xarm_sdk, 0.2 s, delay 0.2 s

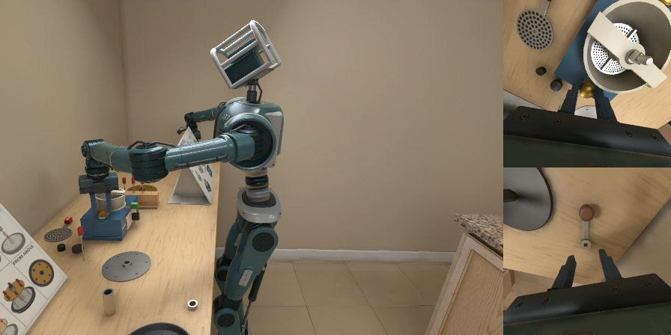R 297 -738 68, -15 -10 -98, 58 -82 0, 44. L 522 189 113, 0 0 -100, -92 -39 0, 30. Base. Camera 138 1088 606, -11 -94 -33, -99 9 8
right.set_servo_cartesian([296.7, -738.0, 68.1, -179.8, 10.2, 35.3])
right.set_gripper_position(337)
left.set_servo_cartesian([521.5, 188.8, 112.9, 179.8, 0.2, -67.0])
left.set_gripper_position(228)
base.move(0.0, 0.0, 0.0)

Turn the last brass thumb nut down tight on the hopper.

right.set_servo_cartesian([296.7, -738.1, 68.3, -179.9, 10.2, 35.3])
left.set_servo_cartesian([521.9, 189.1, 104.7, 179.8, 0.2, -66.4])
base.move(0.0, -0.1, 0.0)
